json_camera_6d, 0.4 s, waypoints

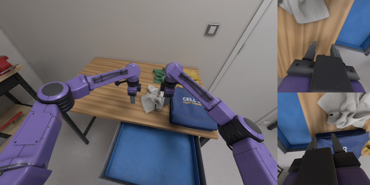R 166 42 686, 0 71 71, 14 -70 70, 50. L -32 37 720, 0 71 70, -13 70 -70, 50. Base. Head 8 45. Camera 1496, 0 -71 -71
{"right": {"position": [0.166, 0.042, 0.686], "rotation": [-0.990, -0.098, 0.099, 0.140, -0.701, 0.700], "gripper": 0.050}, "left": {"position": [-0.032, 0.037, 0.720], "rotation": [0.991, 0.091, -0.098, -0.133, 0.698, -0.704], "gripper": 0.050}, "base": [0.000, 0.000, 0.000], "head": [0.139, 0.786]}

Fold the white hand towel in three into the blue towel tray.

{"right": {"position": [0.164, 0.042, 0.685], "rotation": [-0.990, -0.097, 0.101, 0.139, -0.701, 0.699], "gripper": 0.050}, "left": {"position": [-0.035, 0.037, 0.720], "rotation": [0.991, 0.089, -0.099, -0.133, 0.698, -0.703], "gripper": 0.050}, "base": [0.000, 0.000, -0.080], "head": [0.137, 0.786]}
